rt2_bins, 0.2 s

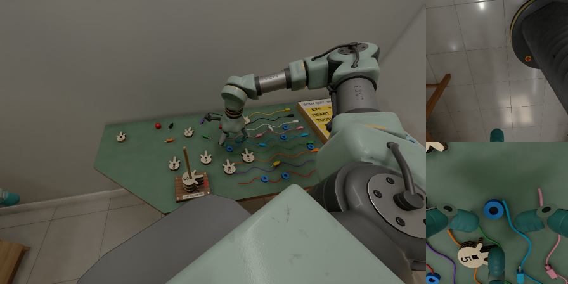R 424 -359 53, 0 0 -100, 27 -96 0, 38, tips 0 -27 133, 24 13 132, -24 13 132. L 347 239 340, 0 0 -100, 0 -100 0, 142, tips 0 82 147, 71 -41 147, -71 -41 147. Base. Head -34 50. Camera 88 -45 599, 53 -36 -77, -56 -83 0

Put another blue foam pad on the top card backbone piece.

0 127 128 128 128 128 128 186 128 128 128 128 128 128 128 128 128 128 128 128 128 128 128 0 128 128 128 128 128 128 128 128 128 128 128 128 128 128
